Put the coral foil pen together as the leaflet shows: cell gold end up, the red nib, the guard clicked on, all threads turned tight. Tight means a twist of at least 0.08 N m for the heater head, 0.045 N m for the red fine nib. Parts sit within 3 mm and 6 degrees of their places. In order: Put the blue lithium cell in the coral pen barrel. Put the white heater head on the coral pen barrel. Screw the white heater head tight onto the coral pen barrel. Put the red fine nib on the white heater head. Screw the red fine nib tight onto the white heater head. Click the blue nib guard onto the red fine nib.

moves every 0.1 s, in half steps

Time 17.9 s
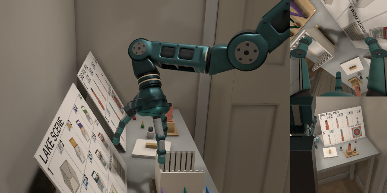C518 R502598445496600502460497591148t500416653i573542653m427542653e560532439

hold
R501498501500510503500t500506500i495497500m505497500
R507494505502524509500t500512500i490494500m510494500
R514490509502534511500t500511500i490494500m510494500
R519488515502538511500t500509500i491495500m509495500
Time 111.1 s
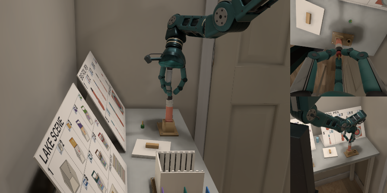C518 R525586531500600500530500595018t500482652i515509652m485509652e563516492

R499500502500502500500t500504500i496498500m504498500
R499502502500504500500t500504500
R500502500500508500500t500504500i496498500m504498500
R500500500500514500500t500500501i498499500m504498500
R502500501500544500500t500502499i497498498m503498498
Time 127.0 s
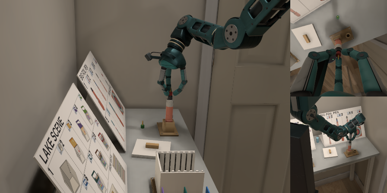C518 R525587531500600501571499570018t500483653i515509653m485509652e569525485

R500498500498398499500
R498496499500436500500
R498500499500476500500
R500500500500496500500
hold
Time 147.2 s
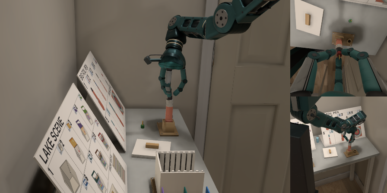C518 R525587531500600500533500594019t500483652i516509652m485509653e563517491

hold
hold
hold
R498500503
R500500504
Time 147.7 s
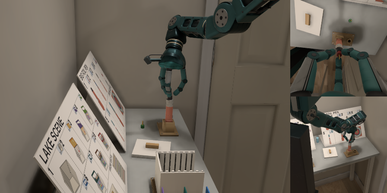C518 R525587531500600500534500594019t500482652i516509652m485509653e563516491

hold
hold
hold
Rt500504500i496498500m504497500
R498500499500504500500
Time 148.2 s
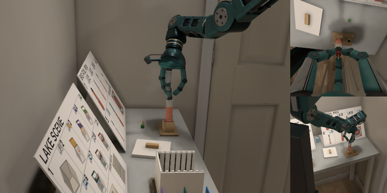C518 R525587531500600500534500594016t500484652i514508652m486508653e563516492

R498502499500508500500t500504500i496498500m505497500
R500502500500518500500t500504500i496498500m505497500
R502500501500552500500t500501500i499500500m501499499
R502500501500586500500t500505497i493496496m507496495
R501502498500602500500t500510494i486492491m514492491
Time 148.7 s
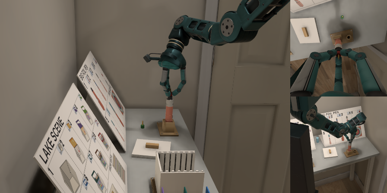C518 R525587532501600500571500570010t500486652i512507652m489506652e567523487

R499500497502606501500t500514493i483490489m517490489
R498500499502608501500
R500500500501608503500t500512494
R501500498502606501500
R501500498500606500500
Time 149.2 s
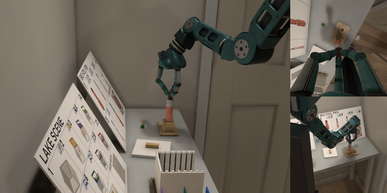C518 R525587531500600500598500481008t500487652i511506652m490506652e575536473

R499500497500606500500
R498500499502600501500
R498498499502564501500
hold
hold
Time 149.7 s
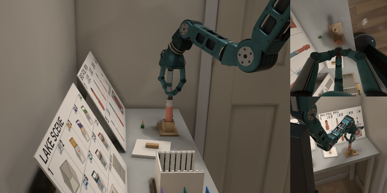C518 R525587531499600500572500431008t500487652i511506652m490506652e575539465

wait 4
R501498498
hold
R501498498
hold
hold
Rt500506497i491495495m508495495
